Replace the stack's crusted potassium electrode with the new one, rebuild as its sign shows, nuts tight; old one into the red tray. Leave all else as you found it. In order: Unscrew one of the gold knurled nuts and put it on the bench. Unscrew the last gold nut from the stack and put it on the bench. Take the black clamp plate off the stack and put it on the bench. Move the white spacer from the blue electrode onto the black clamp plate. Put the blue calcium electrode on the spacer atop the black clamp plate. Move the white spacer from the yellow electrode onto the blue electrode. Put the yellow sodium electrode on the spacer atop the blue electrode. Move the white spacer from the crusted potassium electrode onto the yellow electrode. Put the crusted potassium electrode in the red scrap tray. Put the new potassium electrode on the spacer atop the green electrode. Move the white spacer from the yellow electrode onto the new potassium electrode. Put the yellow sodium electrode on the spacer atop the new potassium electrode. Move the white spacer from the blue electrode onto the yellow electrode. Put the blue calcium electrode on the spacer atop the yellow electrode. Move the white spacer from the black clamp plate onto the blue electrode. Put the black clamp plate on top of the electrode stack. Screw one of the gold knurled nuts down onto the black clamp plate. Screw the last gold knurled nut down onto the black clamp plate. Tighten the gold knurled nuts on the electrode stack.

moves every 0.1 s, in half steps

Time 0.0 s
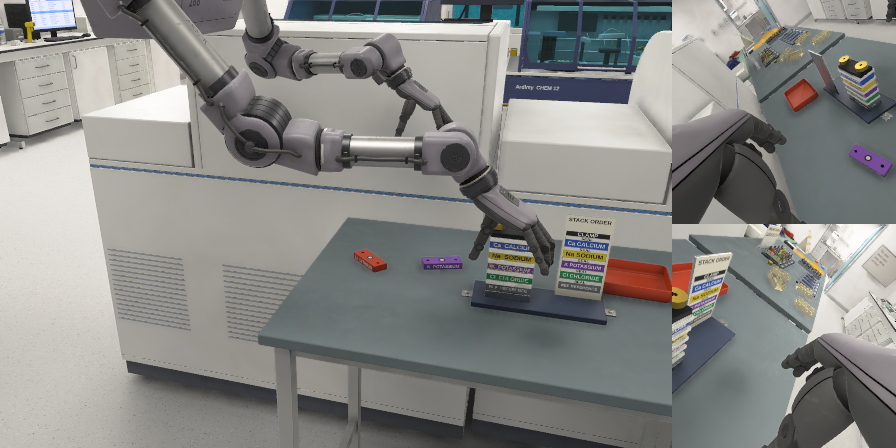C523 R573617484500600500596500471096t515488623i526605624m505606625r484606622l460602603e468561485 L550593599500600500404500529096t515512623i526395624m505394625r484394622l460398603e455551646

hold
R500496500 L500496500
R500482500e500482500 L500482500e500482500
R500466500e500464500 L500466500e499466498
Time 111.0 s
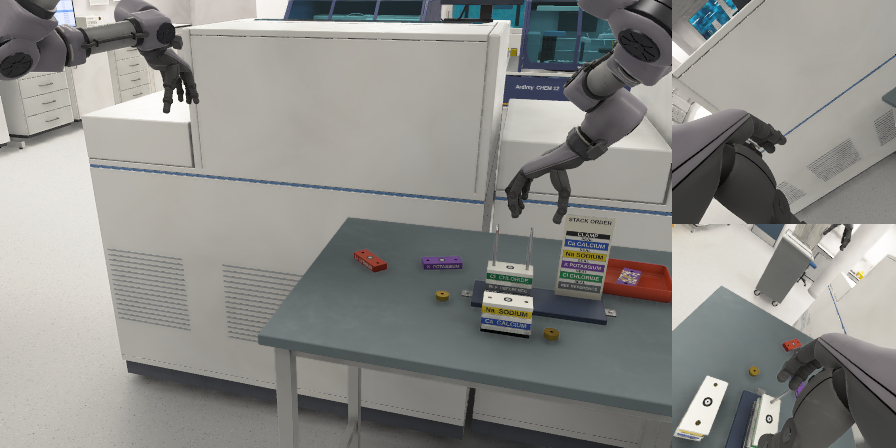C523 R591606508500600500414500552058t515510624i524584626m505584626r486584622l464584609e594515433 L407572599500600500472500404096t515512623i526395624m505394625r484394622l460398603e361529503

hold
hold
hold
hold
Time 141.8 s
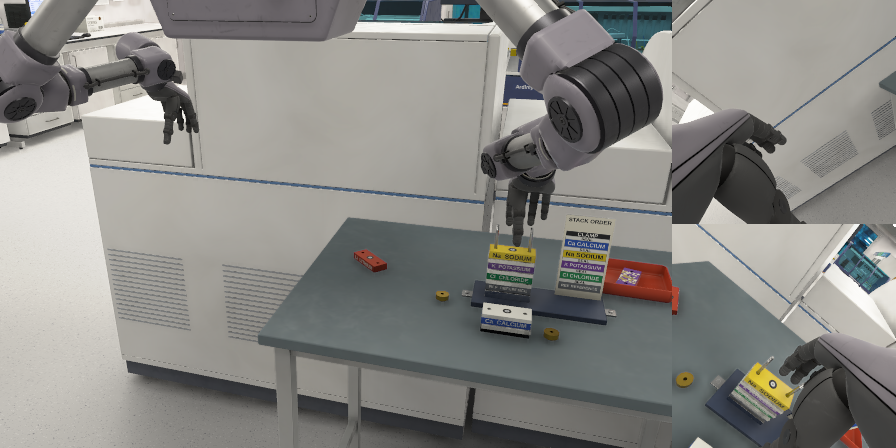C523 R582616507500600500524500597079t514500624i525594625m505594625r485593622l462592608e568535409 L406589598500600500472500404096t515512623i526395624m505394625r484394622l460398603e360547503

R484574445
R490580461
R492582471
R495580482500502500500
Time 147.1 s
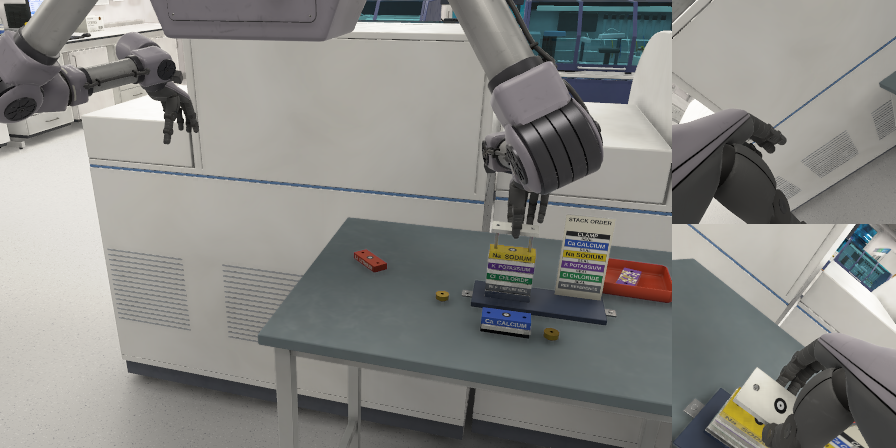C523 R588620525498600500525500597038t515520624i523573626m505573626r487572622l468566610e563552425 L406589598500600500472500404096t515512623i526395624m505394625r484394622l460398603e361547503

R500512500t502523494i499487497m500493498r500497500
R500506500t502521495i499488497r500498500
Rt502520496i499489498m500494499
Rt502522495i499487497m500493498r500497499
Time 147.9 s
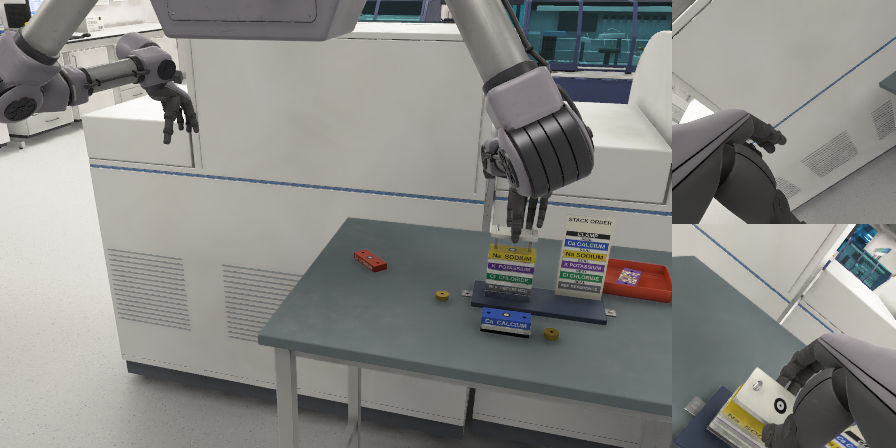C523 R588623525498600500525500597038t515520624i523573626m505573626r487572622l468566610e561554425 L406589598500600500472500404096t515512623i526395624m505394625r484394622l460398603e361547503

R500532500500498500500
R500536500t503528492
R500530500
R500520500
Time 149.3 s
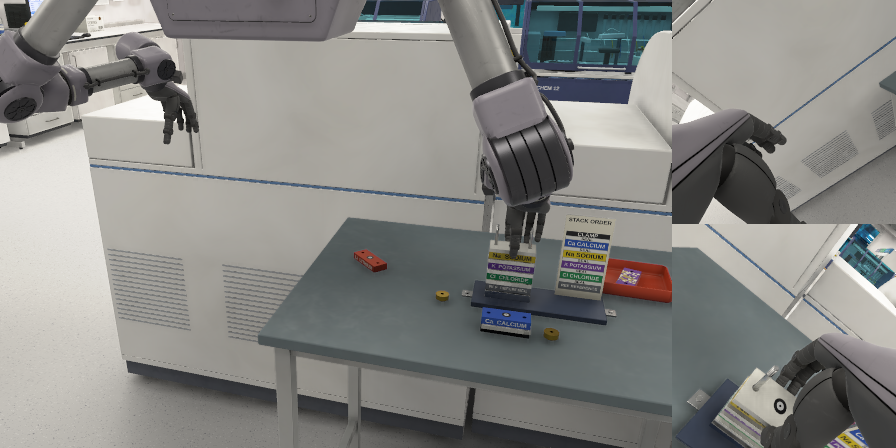C523 R588630525498600500524500597042t515517625i523575626m505574626r487573622l468567610e557557428 L406589598500600500472500404096t515512623i526395624m505394625r484394622l460398603e361547503

R500472500t500498500i500503500m500503500r500503500l499504500
R500454500t500494500i501506500m500506500r499507500l498508500
R500442500t500492500i501508500m500509500r499509500l497513500
R500434500t500491500i501510500m500510500r499510500l497515500
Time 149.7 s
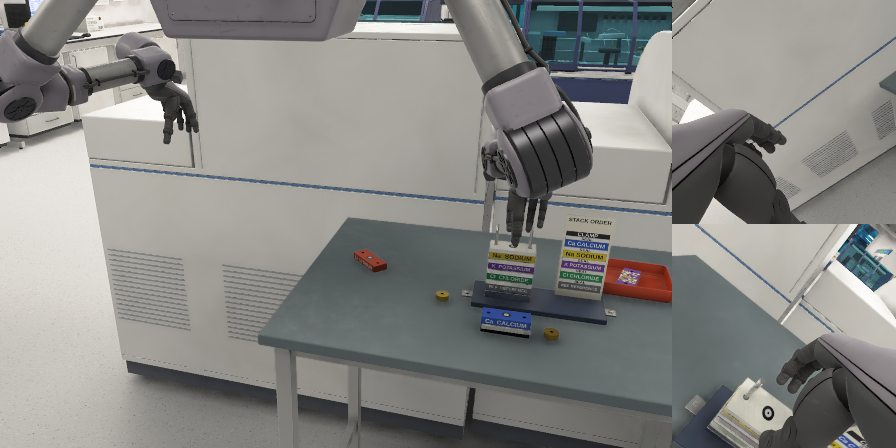C523 R588621525499600500524500597054t515512624i524581626m505581626r486580622l466576610e562553425 L406589598500600500472500404096t515512623i526395624m505394625r484394622l460398603e360547503

R499436498t500492500i501509500m500509500r499509500l498510500
R496448483i500505500
R490464465l499503499
R482496439499498498500
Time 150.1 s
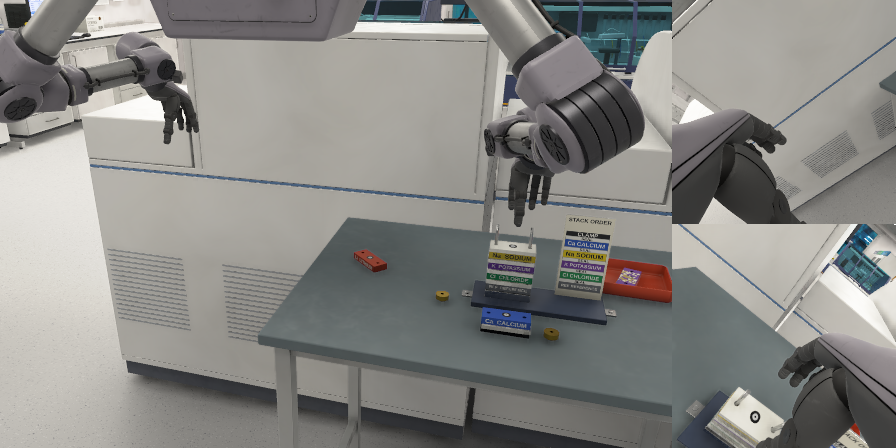C523 R587610521499600500524500597070t515505624i524589626m505589626r485589622l464587610e572542419 L406589599500600500472500404096t515512623i526395624m505394625r484394622l460398603e360547503

R475522422
R473546419
R476558424
R481568438
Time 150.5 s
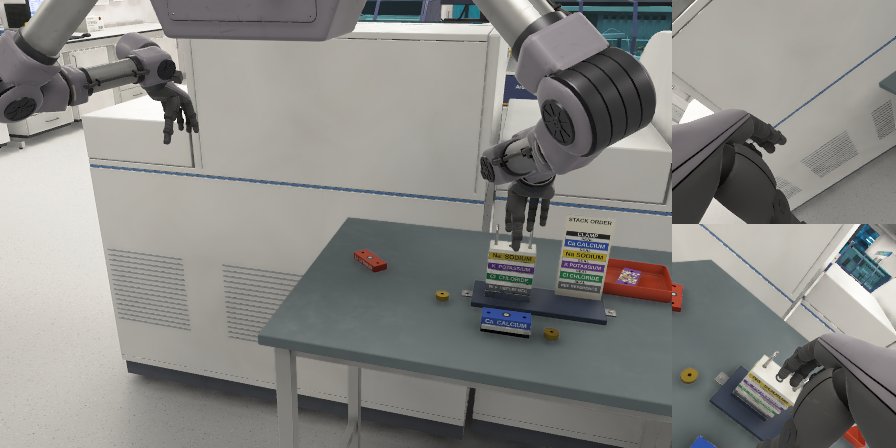C523 R582618506500600500523500597070t515504624i524589626m505590626r485589622l463589609e566536409 L406589598500600500472500404096t515512623i526395624m505394625r484394622l460398603e360547503

R484574450l500499500
R488580462
R490578475l500501500
R494576485l500501500
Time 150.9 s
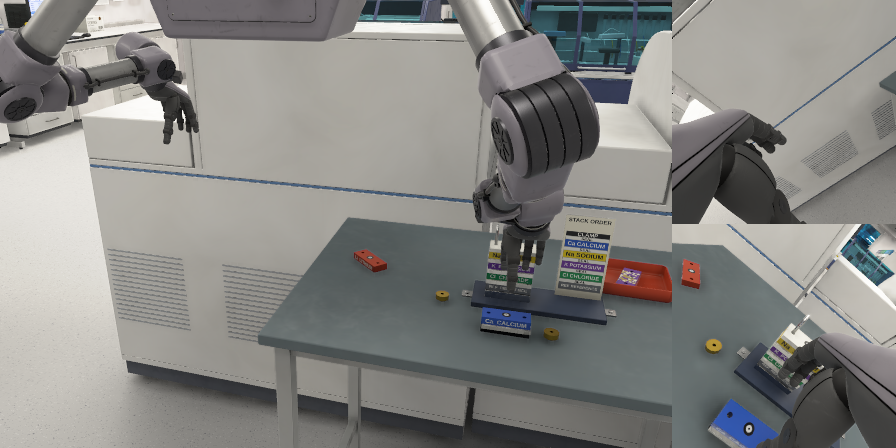C523 R579634497500600500523500597070t515504624i524589626m505590626r485589622l463589609e553543408 L406589598500600500472500404096t515512623i526395624m505394625r484394622l460398603e361547503

R498572490
R499556496499500498500
R500538497
R500520500
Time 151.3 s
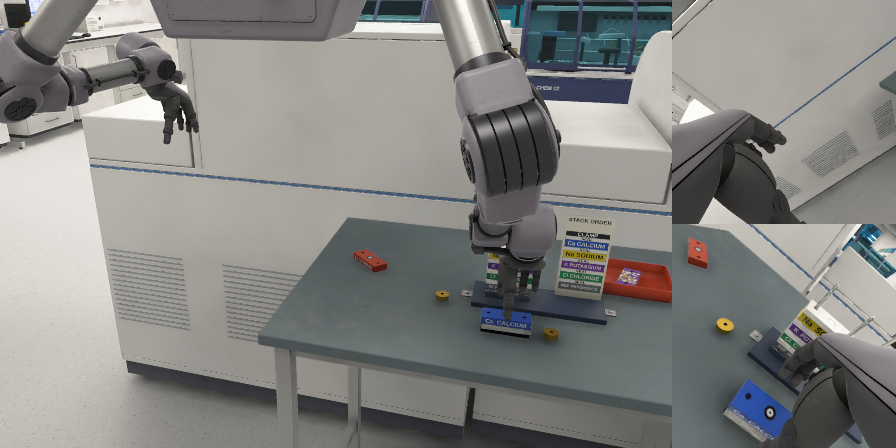C523 R578646496500600500523500597070t515504624i524589626m505590626r485589622l463589609e546550413 L406589598500600500472500404096t515512623i526395624m505394625r484394622l460398603e361547503

hold
hold
hold
R502512499t500504500i500498500m500497500r500497500l501495501
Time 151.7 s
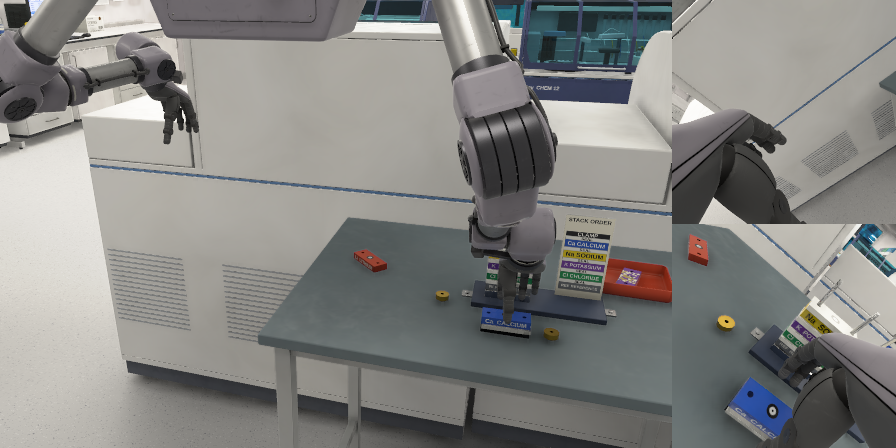C523 R579647496500600500523500597070t515504624i524589626m505589626r485589622l463589609e546550414 L406589598500600500472500404096t515512623i526395624m505394625r484394622l460398603e361547503

R502526499500498500500t500507500i500495500m500493500r501494500l502491501
R501528502t500510500i499492500m500490500r501491500l502489500
R501522502t500511500i499490500m500489500r501490500l502490500
R500512500t500511500i499490500m500489500r501489500l502491500
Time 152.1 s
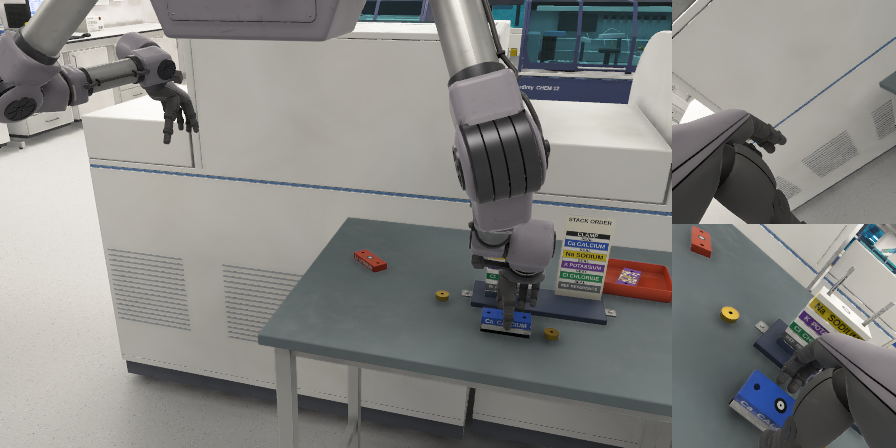C523 R579653496500600499522500598047t515516624i523579626m505577626r486578622l466575610e545553417 L406589598500600500472500404096t515512623i526395624m505394625r484394622l460398603e361547503

Rt500510500i499489499m500489499r501489500l502491500
Rt500509500i499489499m500490499r501489500l502491500
Rt500510500i499492500m500494500r500494500l501496500
R500500500t501508498i500496499m500498499r500496500l500498500
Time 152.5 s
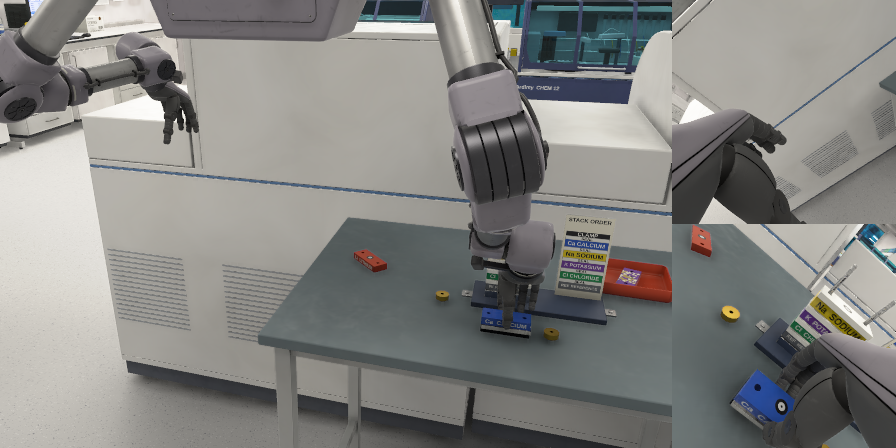C523 R579653496500600500522500598032t515522625i523570626m505569626r487568622l468566610e545553417 L406589598500600500472500404096t515512623i526395624m505394625r484394622l460398603e361547503

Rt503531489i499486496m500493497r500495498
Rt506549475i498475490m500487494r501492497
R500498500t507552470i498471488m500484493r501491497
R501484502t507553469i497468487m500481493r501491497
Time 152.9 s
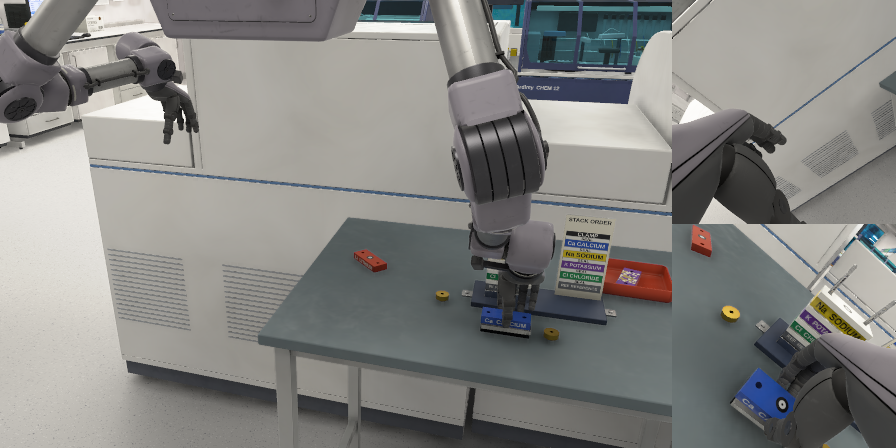C523 R579653496500600499522500598029t515526624i523570625m505569625r487568622l468566610e545553417 L406589598500600500472500404096t515512623i526395624m505394625r484394622l460398603e361547503

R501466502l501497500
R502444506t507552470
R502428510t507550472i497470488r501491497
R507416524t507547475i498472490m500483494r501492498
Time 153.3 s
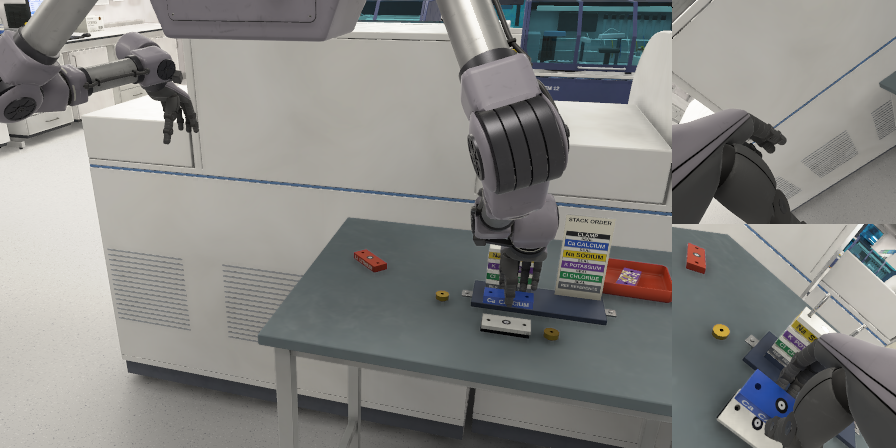C523 R579640497500600499522501598029t515525624i523570625m505569625r487568622l469563610e549548412 L406589598500600500472500404096t515512623i526395624m505394625r484394622l460398603e360547503

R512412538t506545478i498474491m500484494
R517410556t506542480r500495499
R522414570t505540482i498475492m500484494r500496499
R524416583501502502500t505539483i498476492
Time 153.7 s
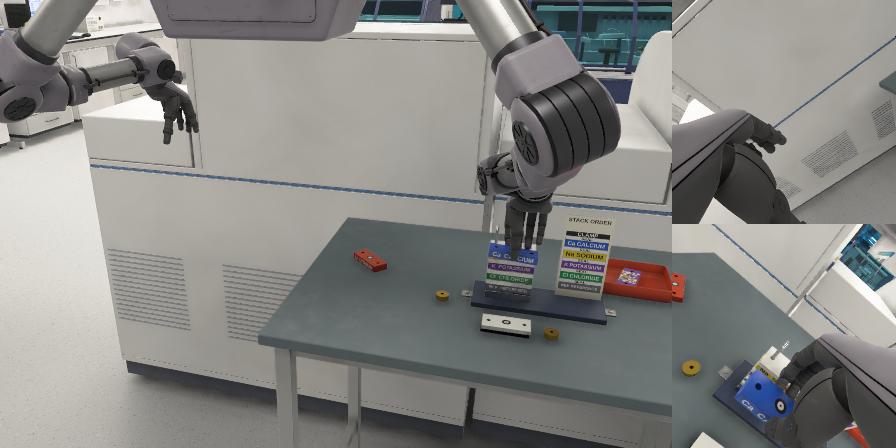C523 R583621510500600499522501597029t514525624i523570625m505570626r488565621l469563610e561543412 L406589598500600500472500404096t515512623i526395624m505394625r484394622l460398603e360547503

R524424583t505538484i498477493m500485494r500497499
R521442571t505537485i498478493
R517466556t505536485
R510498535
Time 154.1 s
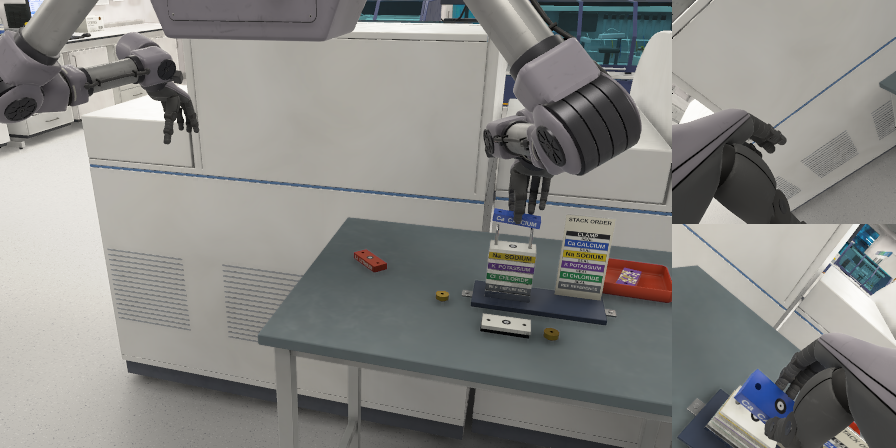C523 R587611524499600500523500597030t515525624i523570625m505570626r488565621l469563610e570544420 L406589598500600500472500404096t515512623i526395624m505394625r484394622l460398603e361547503

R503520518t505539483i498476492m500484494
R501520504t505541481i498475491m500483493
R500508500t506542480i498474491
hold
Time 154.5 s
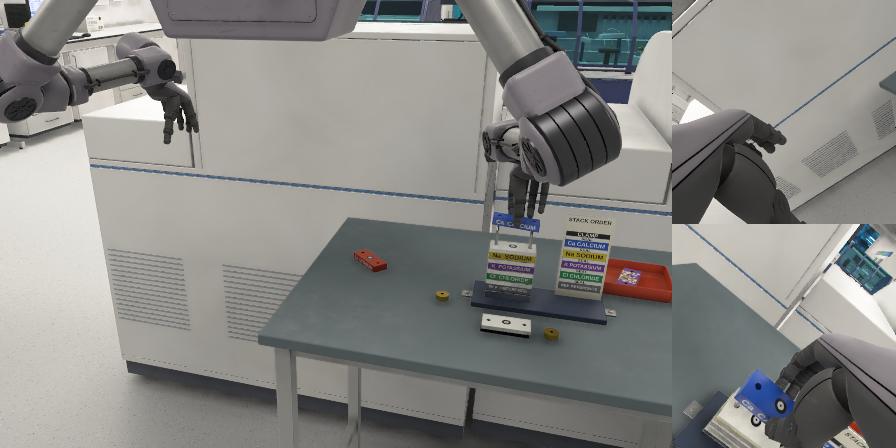C523 R588614525499600500523500597029t515525624i523570625m505570626r488566621l469563610e567549423 L406589598500600500472500404096t515512623i526395624m505394625r484394622l460398603e361547503

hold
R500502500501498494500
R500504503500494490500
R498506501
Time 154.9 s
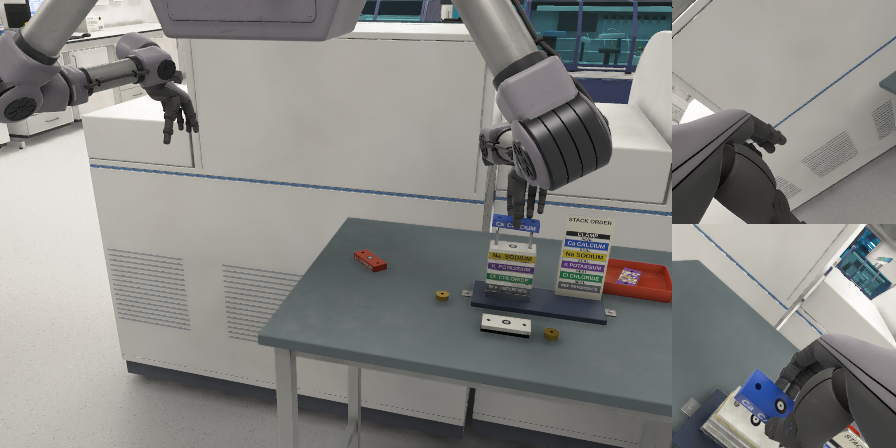C523 R588615525504600500521499598029t515525624i523570625m505570626r488565621l469563610e565550423 L406589598500600500472500404096t515512623i526395624m505394625r484394622l460398603e361547503

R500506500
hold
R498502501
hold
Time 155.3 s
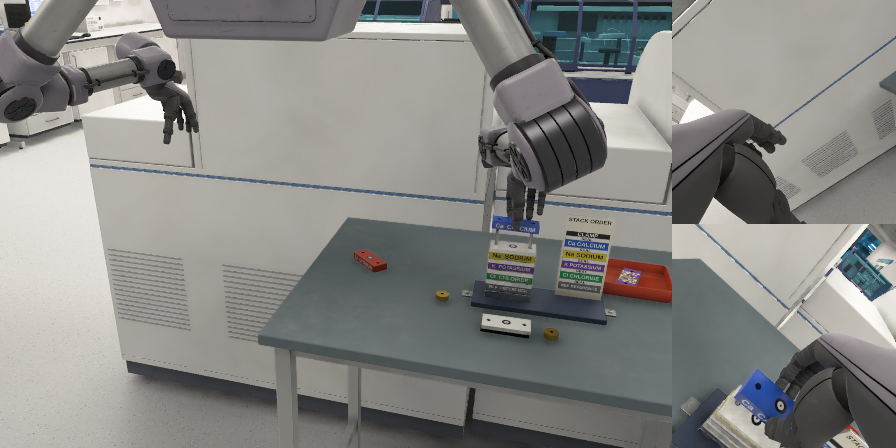C523 R588616525504600500520499598029t515525624i523570625m505570626r488565621l469563610e564551423 L406589598500600500472500404096t515512623i526395624m505394625r484394622l460398603e361547503

hold
R501508502
R501514502498500501500
R501516502r500498500
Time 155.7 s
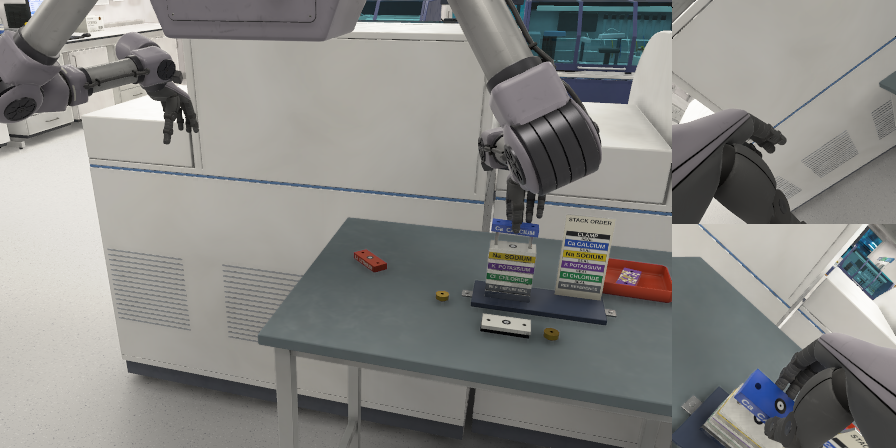C523 R588618525503600499521500598029t515525624i523570625m505569626r488565621l469563610e563552424 L406589598500600500472500404096t515512623i526395624m505394625r484394622l460398603e361547503

R501512502
hold
hold
hold
R501510502500498500500
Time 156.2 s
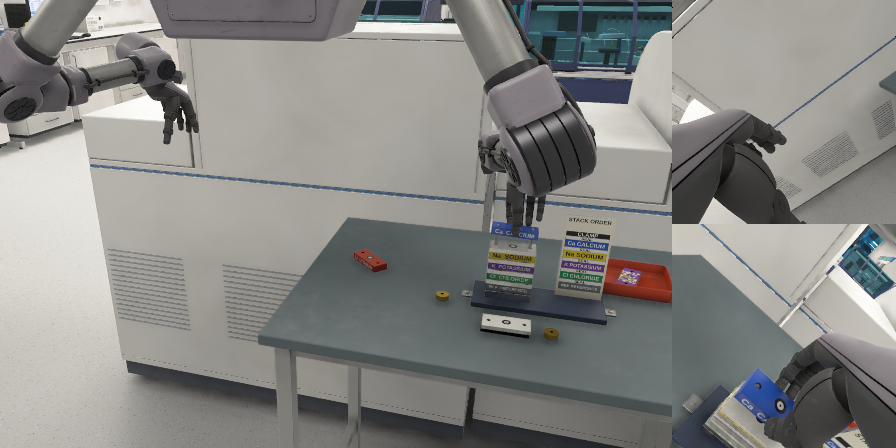C523 R588619525503600499521500598029t515525624i523570625m505569626r488565621l469563610e562553425 L406589598500600500472500404096t515512623i526395624m505394625r484394622l460398603e361547503

R501520502
R501526502502498499500
R501526502
R500524503502498499500
